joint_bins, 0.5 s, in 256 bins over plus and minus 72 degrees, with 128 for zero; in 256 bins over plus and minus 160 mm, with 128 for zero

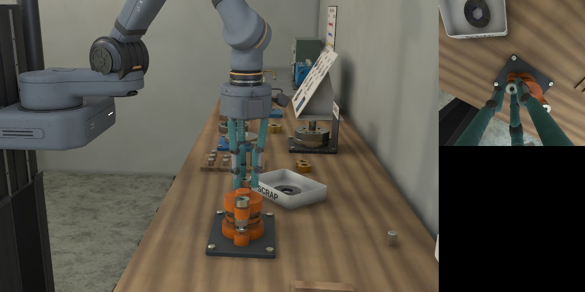R joints -10 36 28 117 -11 41 67, 509 -116 952, 0 0 -100, 97 -23 0, 26. Torso joints 803. Base. Camera 549 -1053 1295, -9 96 -28, 100 10 0

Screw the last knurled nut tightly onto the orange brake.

114 147 132 120 127 132 233 1 128 128 128 128
